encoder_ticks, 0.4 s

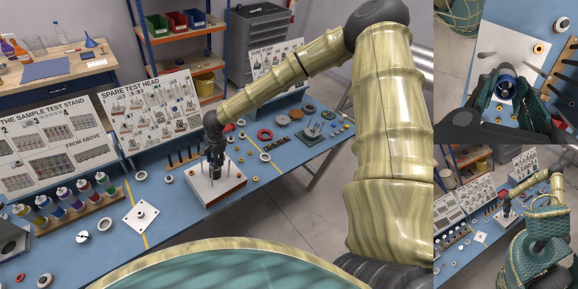R joints 112 33 38 114 -86 -48 -37, 650 -168 173, 0 0 -100, 95 30 0, 37. Torso joints 838. Head -16 48. Camera 127 -23 884, 64 -19 -74, -28 -96 0
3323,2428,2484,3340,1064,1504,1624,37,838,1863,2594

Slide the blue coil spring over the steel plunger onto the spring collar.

3320,2426,2482,3339,1060,1508,1627,29,838,1863,2594
